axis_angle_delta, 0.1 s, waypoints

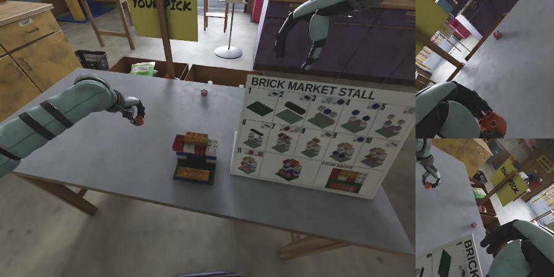R 520 -198 1121, 0 0 -100, 91 42 0, 52, tips 13 7 104, 18 71 105, 3 71 105. L 664 206 844, 1 0 -100, -95 32 -1, 25, tips 13 -20 104, 18 -57 105, 3 -57 105. Base. Camera 202 -7 1271, 64 -6 -77, -7 -100 2

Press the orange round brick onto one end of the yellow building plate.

right position: -0.1 0.0 0.0; rotation: -0.05 -0.10 -0.99 0.4; gripper: 5.1; thumb: 0.0 0.1 0.0; index: 0.0 0.0 0.0; middle: 0.0 0.0 0.0
left position: -3.8 -1.1 3.9; rotation: 0.06 -0.14 -0.99 7.1; gripper: 1.0; thumb: 0.2 -2.3 -0.7; index: -0.1 1.5 -0.4; middle: 0.1 0.8 -0.2
base: 0.0 0.0 0.0
